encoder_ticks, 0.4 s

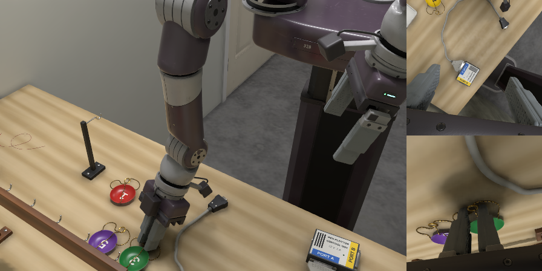R joints 15 62 57 65 12 -31 1, 428 -310 17, 42 -22 -88, 46 89 0, 15. L joints -24 12 22 117 35 26 102, 348 -1 349, 1 -28 -96, -95 -31 8, 94. Torso joints 894. Base. Camera 876 -2 729, -72 -30 -63, -39 92 1
2215,2749,2691,2787,2182,1694,2063,15,1773,2182,2302,3378,2442,2341,3208,94,894,0,0,2048

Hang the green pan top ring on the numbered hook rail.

2217,2722,2695,2806,2173,1700,2060,10,1773,2181,2302,3379,2443,2341,3208,94,894,0,0,2048
